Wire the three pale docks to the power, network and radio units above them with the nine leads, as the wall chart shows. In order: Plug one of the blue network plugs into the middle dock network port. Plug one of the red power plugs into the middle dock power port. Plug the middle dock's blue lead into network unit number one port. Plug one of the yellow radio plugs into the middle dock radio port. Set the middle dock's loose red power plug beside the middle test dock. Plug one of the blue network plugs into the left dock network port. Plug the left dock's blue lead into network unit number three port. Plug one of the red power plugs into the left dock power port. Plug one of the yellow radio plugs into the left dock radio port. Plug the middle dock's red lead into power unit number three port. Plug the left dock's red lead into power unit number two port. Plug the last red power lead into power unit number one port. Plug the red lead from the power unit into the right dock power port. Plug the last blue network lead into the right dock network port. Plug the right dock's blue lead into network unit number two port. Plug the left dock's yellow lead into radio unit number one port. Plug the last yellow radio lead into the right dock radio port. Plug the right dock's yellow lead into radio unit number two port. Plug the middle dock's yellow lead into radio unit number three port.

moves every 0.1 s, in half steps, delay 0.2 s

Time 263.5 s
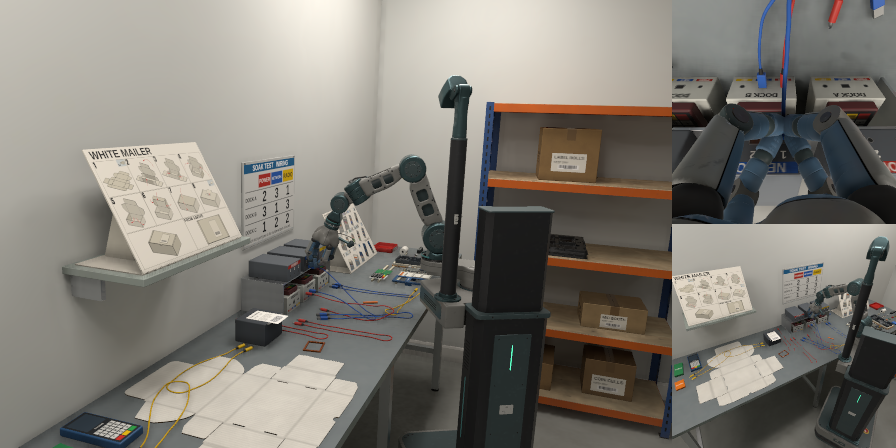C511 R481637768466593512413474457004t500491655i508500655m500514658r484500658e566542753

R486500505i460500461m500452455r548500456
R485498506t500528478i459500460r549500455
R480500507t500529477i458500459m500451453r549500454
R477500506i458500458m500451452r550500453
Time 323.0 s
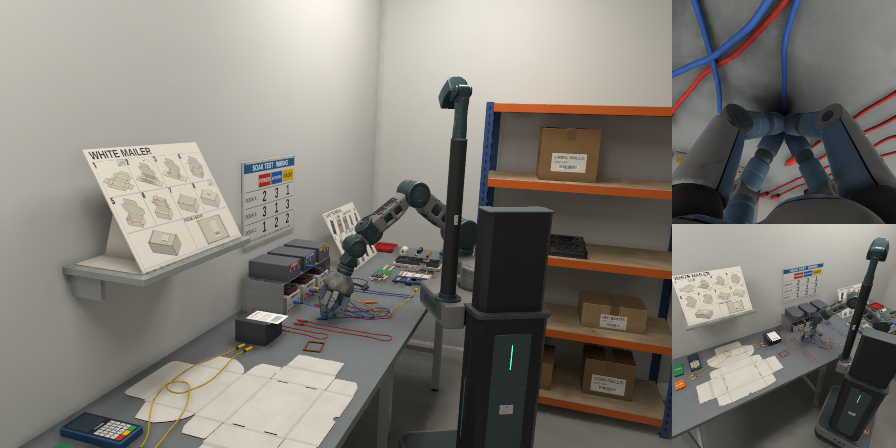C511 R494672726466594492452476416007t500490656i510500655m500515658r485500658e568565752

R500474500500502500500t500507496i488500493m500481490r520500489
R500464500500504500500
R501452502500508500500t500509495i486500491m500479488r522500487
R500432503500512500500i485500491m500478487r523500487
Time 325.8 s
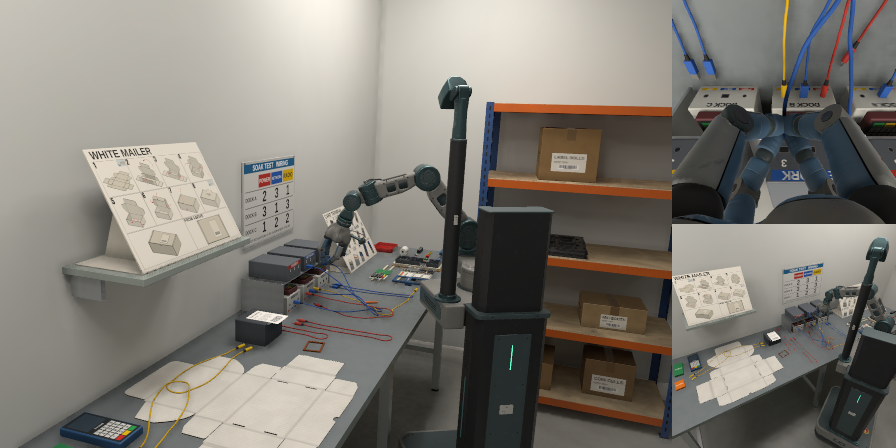C511 R492638783466593513414475457005t500491655i509500655m500515658r486500659e582552774

R482502505500498500500t500526481i463500467m500455461r546500460
R483500504t500526480i462500466m500454460r547500459
R486500505t500527480i461500465m500454459r547500458
R489498505t500527479i461500464m500453458r548500457
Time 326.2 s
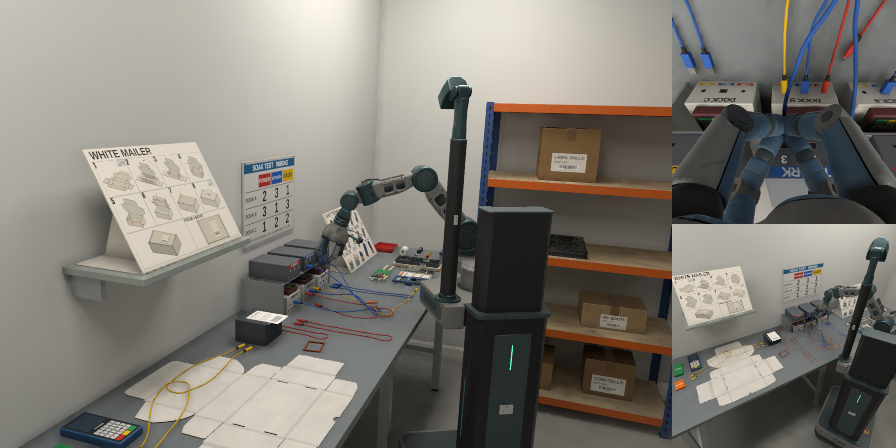C511 R489638785466593512414475456005t500491655i509500655m500515658r486500659e579554774

R491498504t500528478i460500462m500452456r549500455
R492500503
Rt500529477i459500460m500451454r550500452
R496502501t500529476i458500459m500450452r551500451
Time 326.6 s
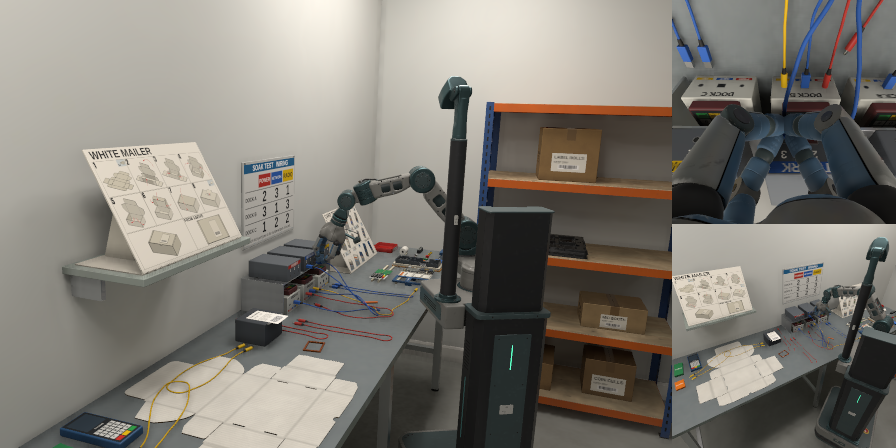C511 R487637785466593512414475455005t500491655i509500655m500515658r486500659e577554774

hold
Rt500530475i457500457m500449450r552500449
R496502501
R494502502
R491500504
R488500504500498503500
R488500504
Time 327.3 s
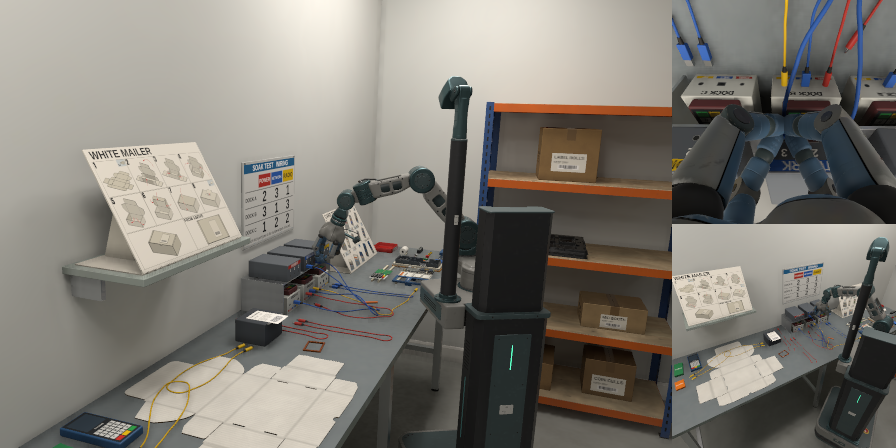C511 R486637786466593512414475456005t500491655i509500655m500515658r486500659e577555774

R485500506
R479500508
R476500507
R474500508
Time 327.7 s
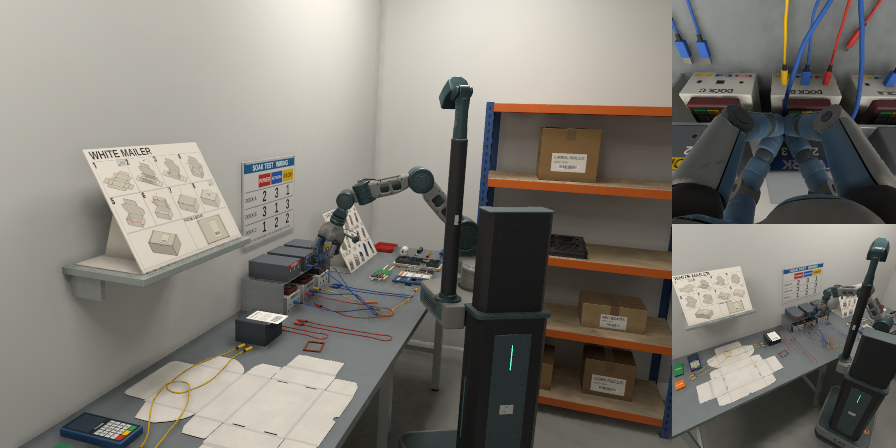C511 R486637786466593512414475455005t500491655i509500655m500515658r486500659e576555775

hold
hold
R488500504
R494500502
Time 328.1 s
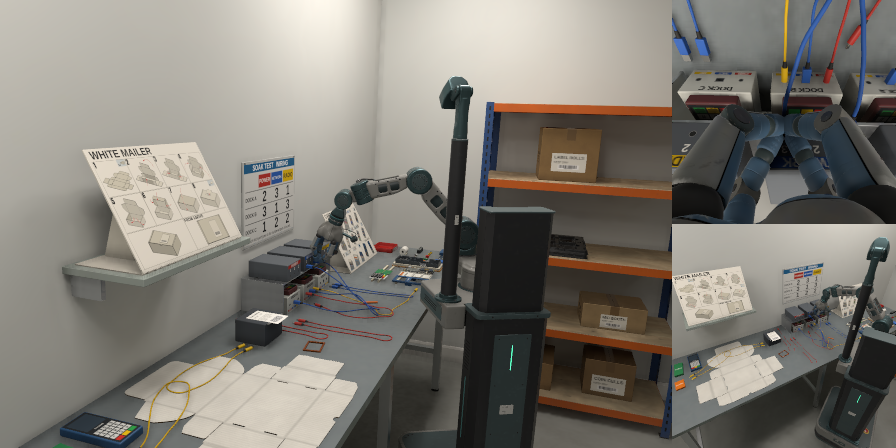C511 R484637787467594512414475455005t500491655i509500655m500515658r486500659e574556775

R500500500
R505500497
hold
hold
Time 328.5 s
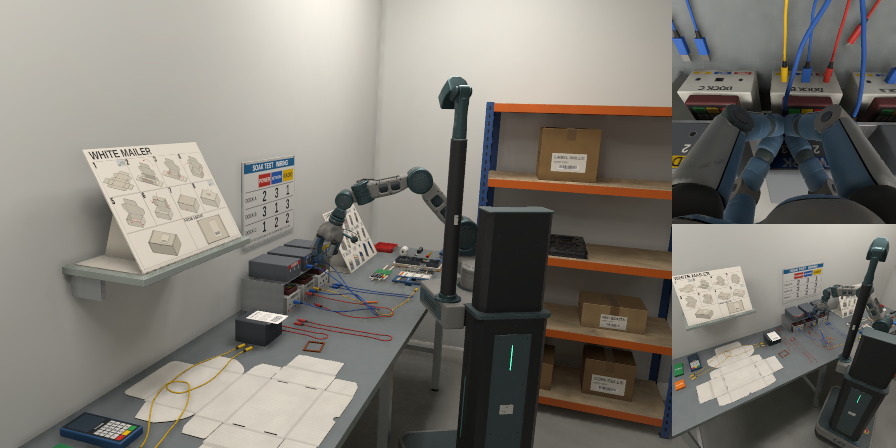C511 R485637786466593512414474455005t500491655i509500655m500515658r486500659e576555775

hold
Rt500522483i467500471m500459465r542500464
Rt500503496i490500492m500483488r517500487
Rt500489502i510500502m500503498r496500498
Rt500487503i513500503m500506499r493500499
Rt500486504i515500504m500507500r493500500
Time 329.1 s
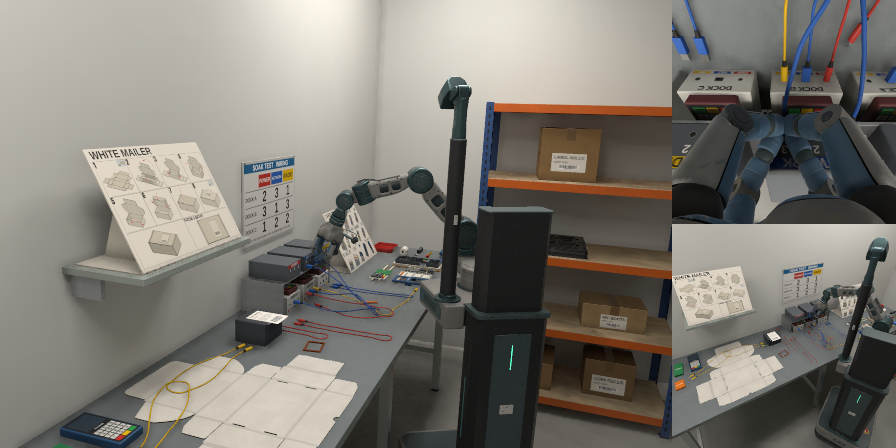C511 R485637786465593512415474455005t500491654i509500655m500515658r485500658e576555775

R503500500t500495502i508500502m500505501r495500501
Ri502500501r499500501
R503496500t500504500i496500500m500498501r503500501
R509484496t500510496i485500494m500487495r514500494
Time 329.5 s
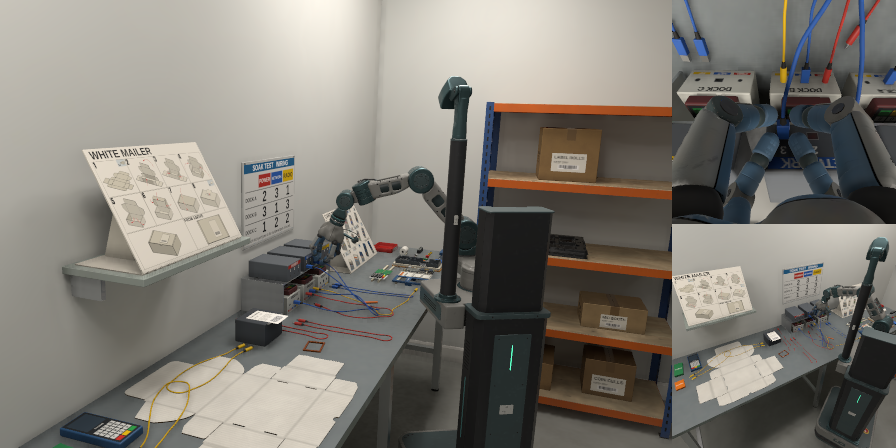C511 R485637786465593512415474455025t500477658i522500658m500521657r479500657e576555775

R516472488t500503500i497500500m500497501r502500500
R514472471i501500501m500501501
R503482449
R489492422t500499500
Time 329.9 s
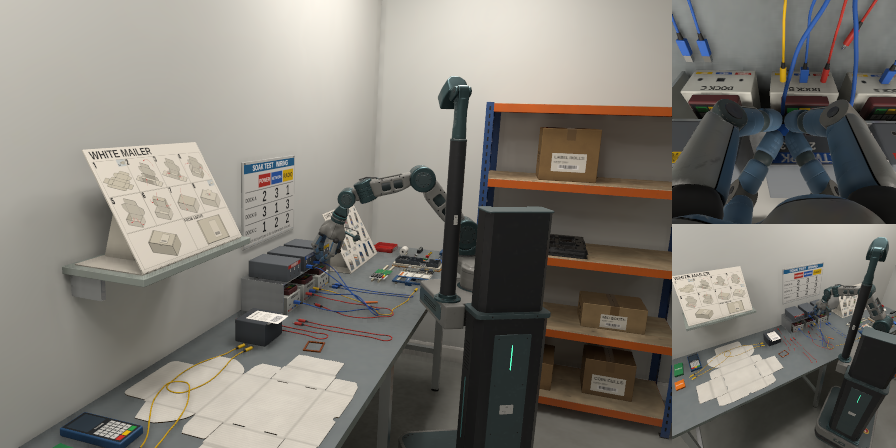C511 R487634785465593512415474455011t500484656i514500655m500514655r486500655e579553774

R482498405500502497500
R479500387
R475502378
R477502374
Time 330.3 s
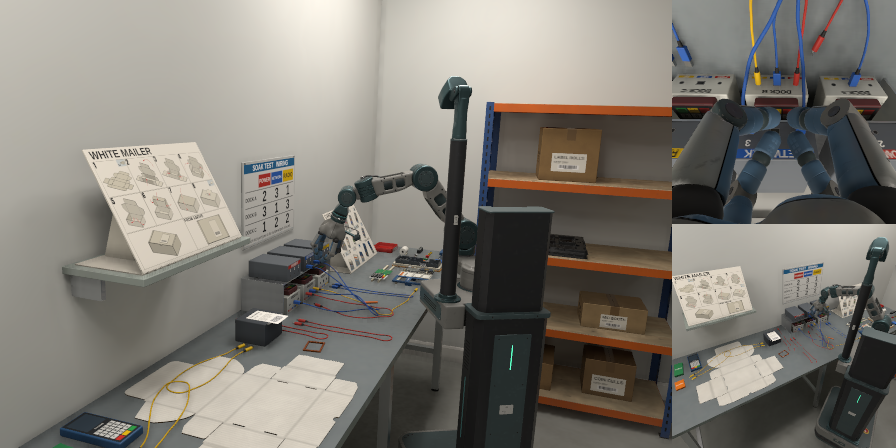C511 R486632770466593512414474455018t500482657i518500657m500518657r482500658e577552768

R477500374e461522434
R476502375499502498500
R478512379
R478538389
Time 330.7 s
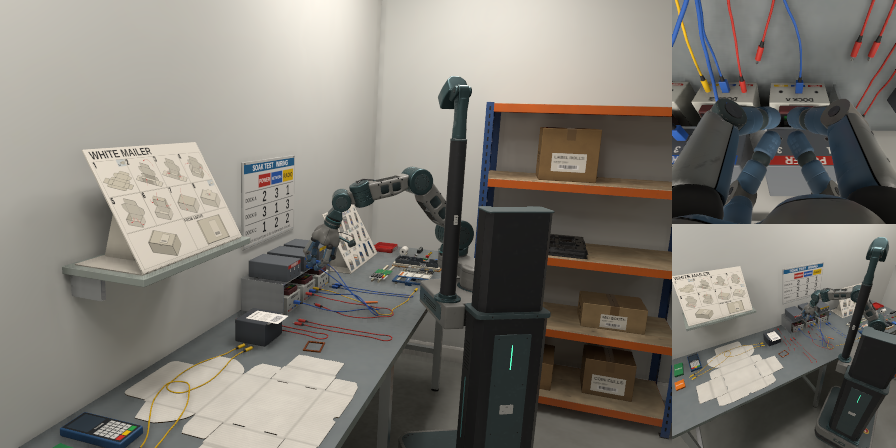C511 R481632744466593512414475455018t500482657i518500657m500518658r482500658e569555755

R482564405500500500500
R488582438
R493588466
R498576487
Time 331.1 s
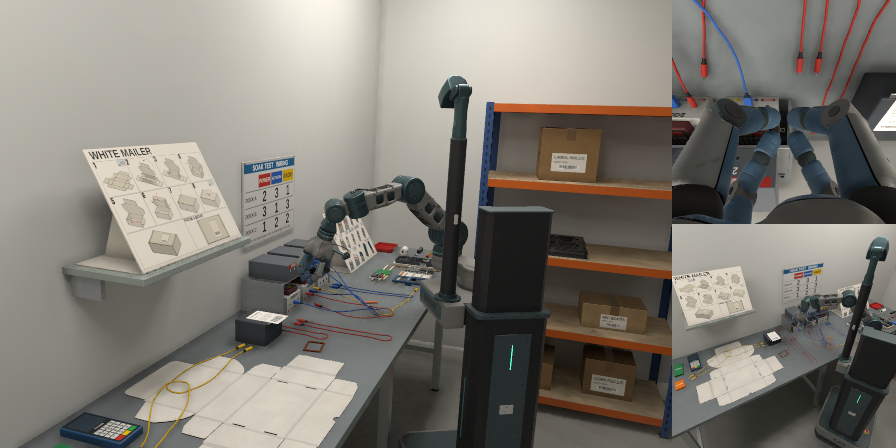C511 R476639720468594512413476457018t500482657i518500657m500518658r482500658e560561740

R501556494
R502530499
hold
R500500503
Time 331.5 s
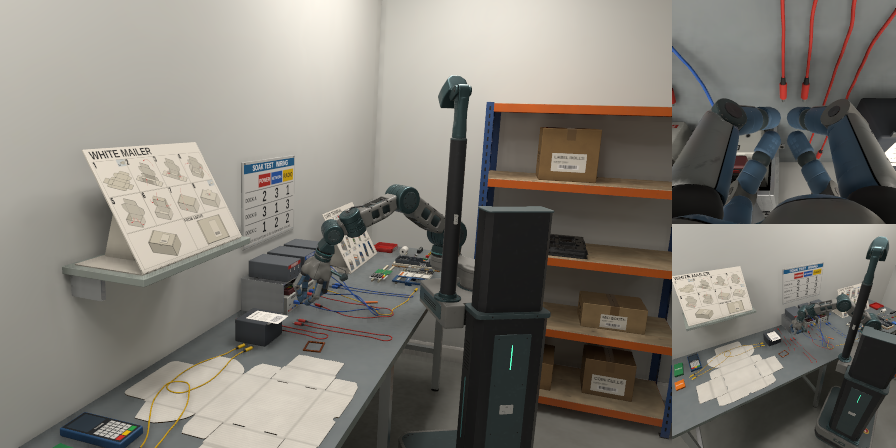C511 R475655715468594512413476457018t500482657i518500657m500518658r482500658e556568736

hold
hold
hold
R504520499495500486500
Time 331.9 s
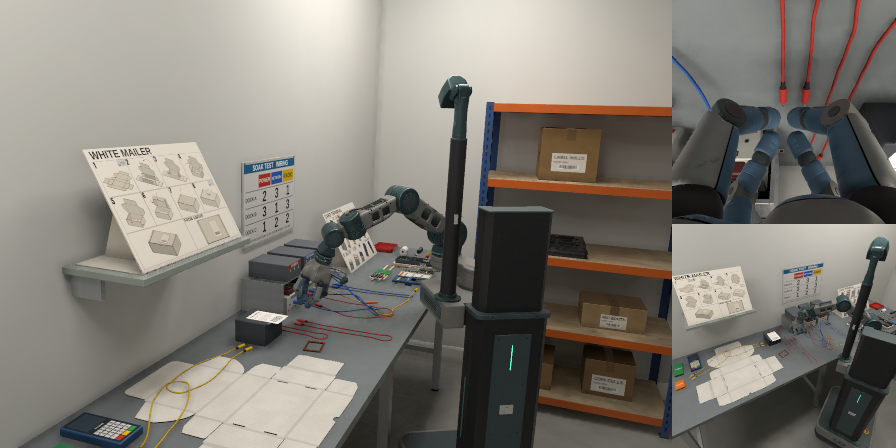C511 R475657715467594512413475457018t500482657i518500657m500518658r482500658e556569736

R508540497490500475500
R508552497489500471500
R509550499489500471500
R508542497492498479500
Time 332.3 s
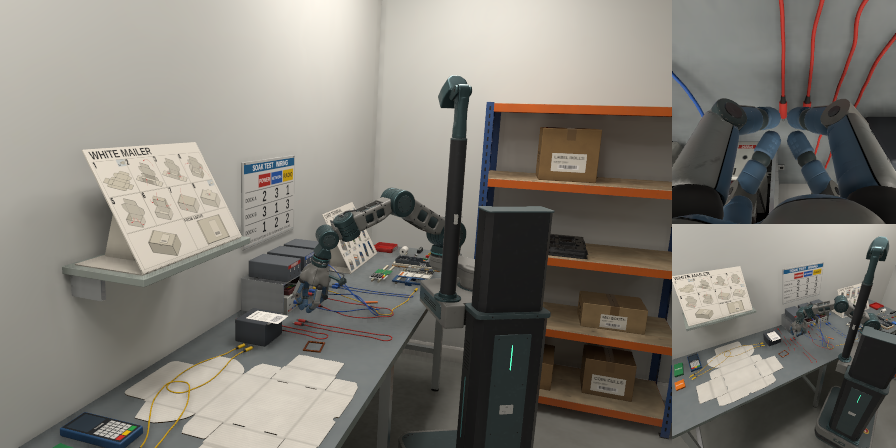C511 R476662715478597508411484458018t500482657i518500657m500518658r482500658e552571737

R504532499495498489500
R503524500497500495500
R501522502
R500514500
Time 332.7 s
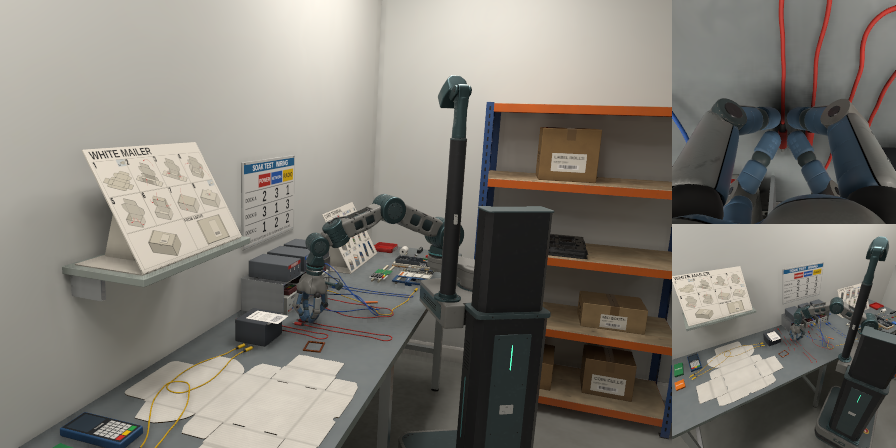C511 R478671714491600503410494457018t500482657i518500657m500518658r482500658e545577738

hold
hold
R500500500
R500496500t500504501i496500501m500495500r505500500
R500494500i496500500
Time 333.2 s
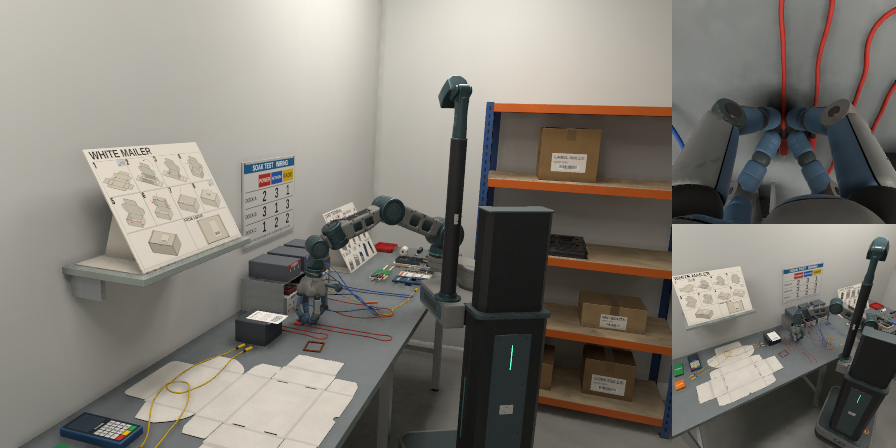C511 R478672714492600502410494458018t500482657i517500657m500518658r482500658e544578738

Rt500505500i495500500m500495500r506500500
Rt500506500i494500500m500495500r506500500
Rt500506500i495500500m500495500r506500500
Rt500506500i494500500m500494500r506500500
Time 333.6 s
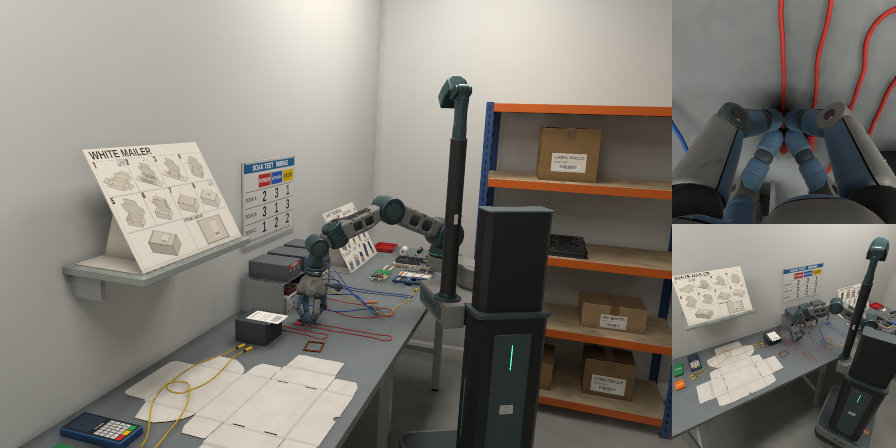C511 R478672714492600503410494458009t500486658i514500658m500514658r486500658e544578738

Rt500506499i494500499m500493499r506500499
Rt500511494i485500492m500486492r515500492
Rt500527482i464500473m500465474r536500473
Rt500538470i450500452m500451453r550500452
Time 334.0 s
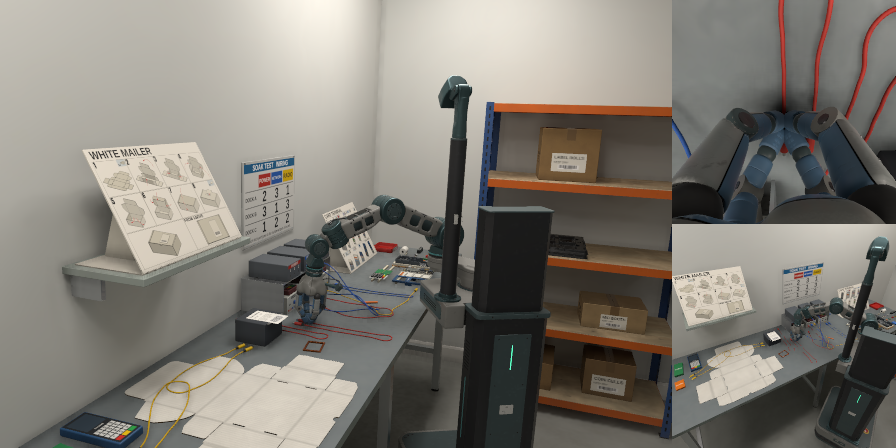C511 R478672714492600503410494458003t500489660i511500660m500511659r489500660e544578738

Rt500539467i448500446m500449446r553500445
hold
Rm500450447
R500498500
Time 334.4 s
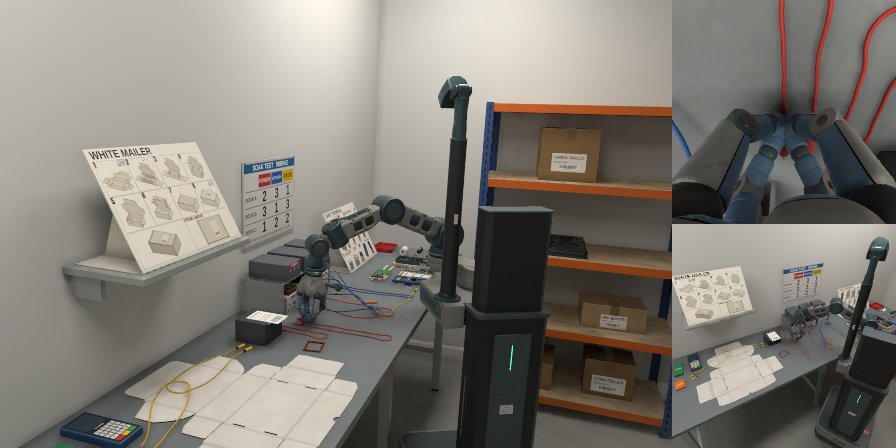C511 R478672714492600503410494458000t500492658i509500658m500509658r491500658e544578738

R503486500
R504472499e511494505
R504466499e511492505
R502468499e510486503
R502480499
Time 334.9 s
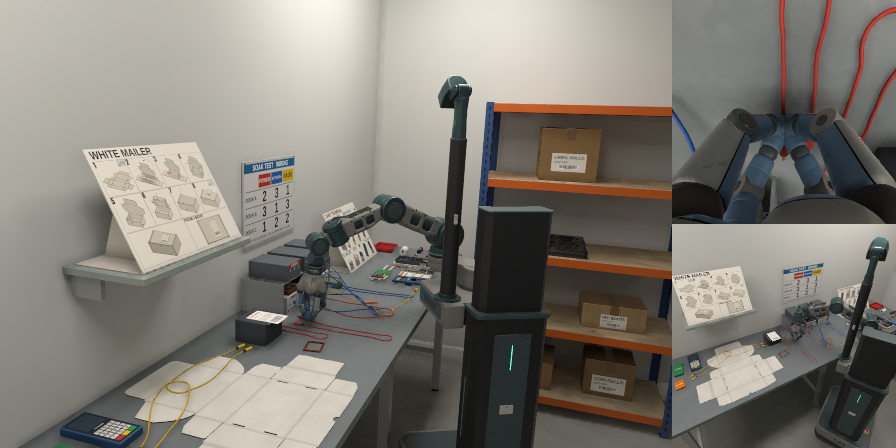C511 R478669714492600503410494458000t500492658i509500658m500509658r491500658e545577738

R502494499
hold
hold
hold
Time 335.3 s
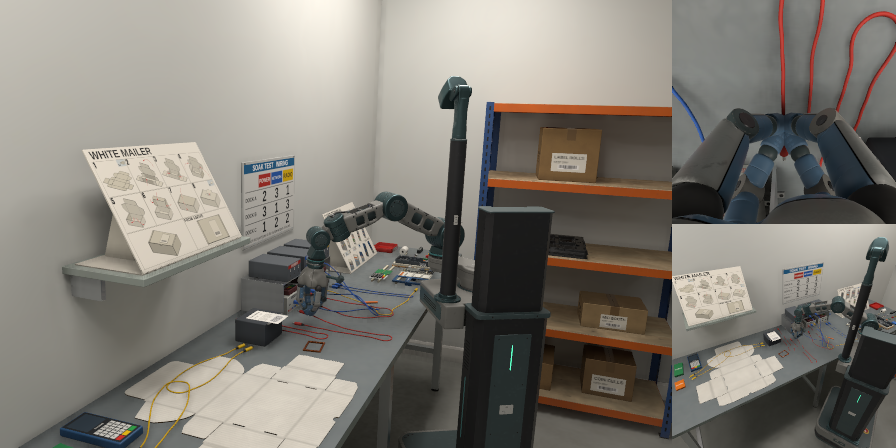C511 R479665714492600503410494458000t500492658i509500658m500509658r491500658e547575739

R497496520
R493490542499500498500
R489486564499502496500
R486488571499500496500
R481496563
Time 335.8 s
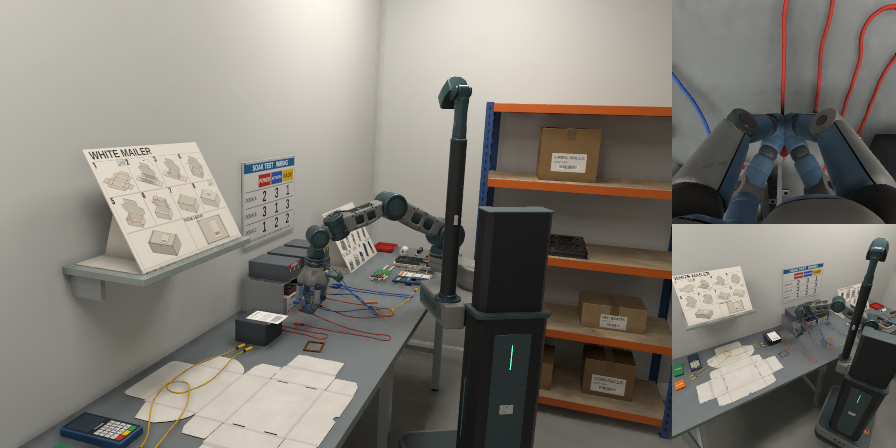C511 R478664718492600502409494458000t500492658i509500658m500509658r491500658e546575741

R480508548499500498500
R480518527
R480522514
R489514505
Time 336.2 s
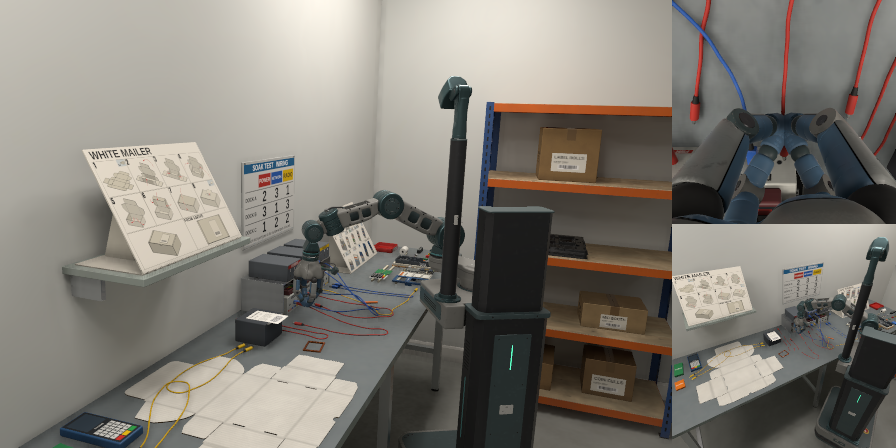C511 R475663731495600502409496458000t500492658i509500658m500509658r491500658e544575748

hold
hold
hold
hold
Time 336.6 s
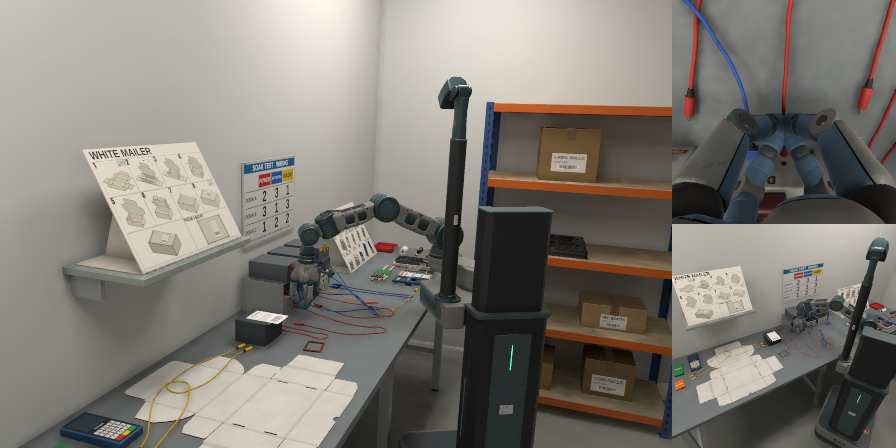C511 R472666733495600502409496458000t500492658i509500658m500509658r491500658e542578748

R496502501500502500500
R491502501
R490502503
R492500503
R496496501501500502500r551500446
